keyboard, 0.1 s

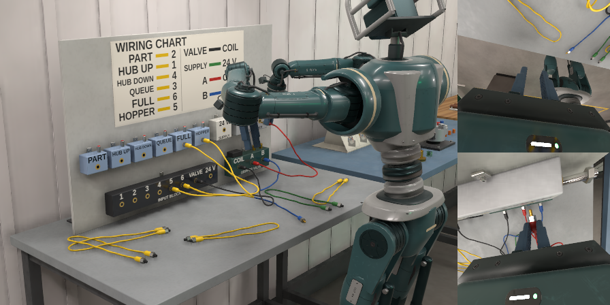R 145 493 2283, -19 97 17, 67 0 75, 13. L 65 444 1740, 19 96 -18, 68 0 73, 28. Base. Camera 723, 0 26 97, 100 1 0

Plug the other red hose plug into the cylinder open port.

R> a1 r1 w4 x13
